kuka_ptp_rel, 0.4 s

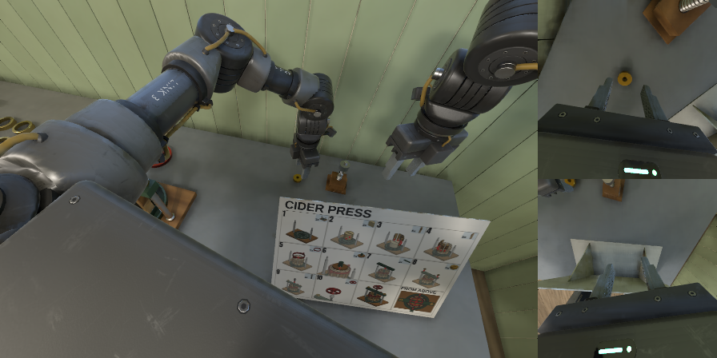R joints 116 9 -111 100 -69 22 141, 504 -78 291, 0 0 -100, 62 -78 0, 46. L joints 90 12 -121 76 -60 8 107, 578 155 72, 0 0 -100, -75 -66 0, 50. Torso joints 738. Base. Camera 113 33 683, 50 27 -82, 47 -88 0

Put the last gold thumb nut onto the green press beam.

R: PTP_REL {A1 0.00, A2 0.17, A3 0.02, A4 0.21, A5 0.04, A6 -0.09, A7 0.05}
L: PTP_REL {A1 -4.65, A2 -0.63, A3 -0.92, A4 -4.27, A5 2.77, A6 -1.95, A7 -2.64}
